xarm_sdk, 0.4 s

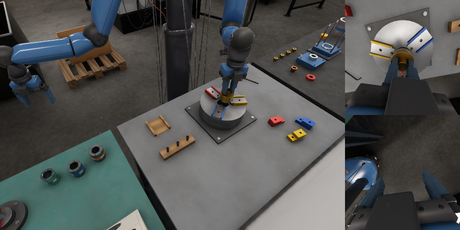R 261 -696 122, 0 0 -100, 0 -100 0, 94. L 387 117 169, 3 -1 -100, 0 -100 1, 23. Base. Camera 939 -213 715, -64 10 -76, 17 99 -1
right.set_servo_cartesian([261.3, -696.3, 121.5, -180.0, 0.0, 0.0])
right.set_gripper_position(850)
left.set_servo_cartesian([386.7, 117.3, 169.1, 179.5, -2.0, 0.0])
left.set_gripper_position(212)
base.move(0.0, 0.0, 0.0)

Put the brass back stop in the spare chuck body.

right.set_servo_cartesian([261.5, -696.6, 121.2, -180.0, 0.0, 0.0])
left.set_servo_cartesian([382.0, 115.1, 169.6, 179.4, -1.6, 0.0])
left.set_gripper_position(0)
base.move(0.0, -0.1, 0.0)
